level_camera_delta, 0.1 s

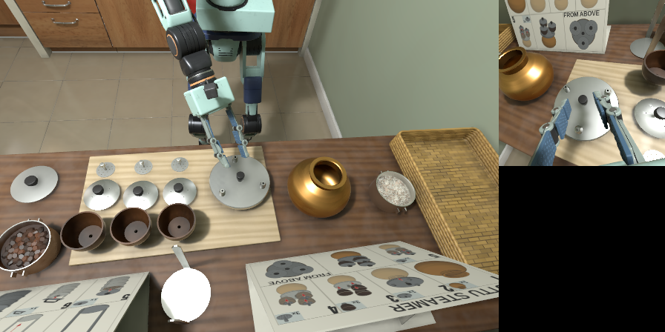R 10 566 383, 42 70 -58, -81 -1 -59, 46. Camera 684, 8 85 53, 100 -9 0

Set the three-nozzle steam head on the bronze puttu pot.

R507514492
